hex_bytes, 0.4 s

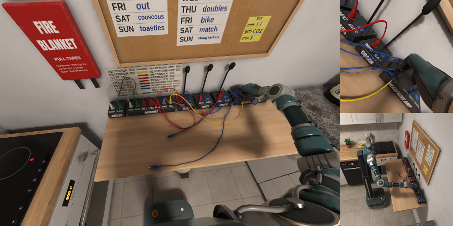R 436 536 540, 7 96 27, -39 -22 89, 0, tips 15 37 124, 16 58 125, 7 45 63, -10 43 56, -22 41 51. Base. Head -7 52. Camera 1528, 0 78 62, 100 0 0

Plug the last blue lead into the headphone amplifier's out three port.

8247F08808147DE830FF98008008008008008008007F38288017EE8287FC7FA82B800800800800800
